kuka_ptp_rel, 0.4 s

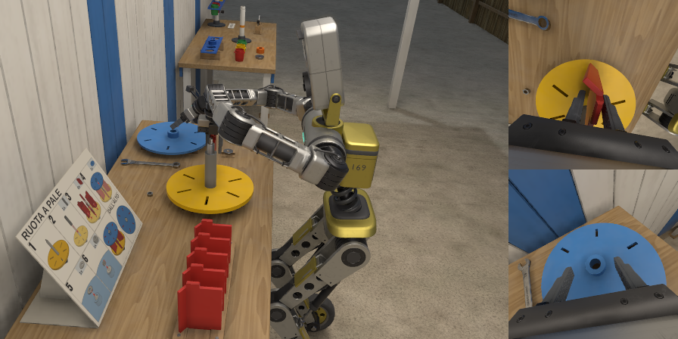R joints 71 58 -66 98 -140 73 60, 600 -360 950, 70 -25 -67, -34 -94 0, 74. L joints 114 3 -99 81 -66 87 -14, 416 -55 997, 0 0 -100, -100 -1 0, 30. Torso joints 342. Base. Camera 251 1418 1766, 1 -87 -50, -100 -5 6

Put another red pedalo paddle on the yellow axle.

R: PTP_REL {A1 0.01, A2 -0.04, A3 -0.01, A4 -0.05, A5 0.00, A6 0.00, A7 -0.02}
L: PTP_REL {A1 5.54, A2 -1.17, A3 4.75, A4 -7.25, A5 4.32, A6 8.47, A7 -3.22}
